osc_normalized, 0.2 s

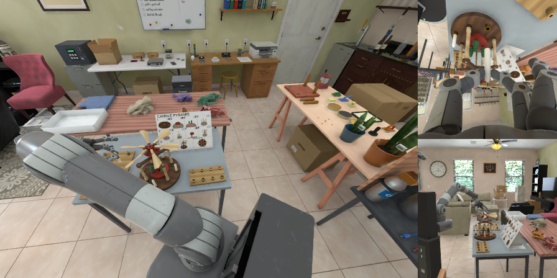R 663 -108 255, -34 -63 -70, 86 -51 4, 7, tips 0 -16 175, 30 94 176, 0 15 177, -30 95 176. Base. Head -61 44. Camera -20 86 863, 35 -62 -70, -87 -49 0

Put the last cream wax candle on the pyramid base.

[0.004, 0.005, -0.294, 0.000, 0.000, 0.000, 1.00, 0.000, 0.000, 0.000, 0.000, 0.000, 0.000, 0.000, 0.000, 0.000, 0.000, 0.000, 0.000, 0.000, 0.000, 0.000, 0.000, 0.000]
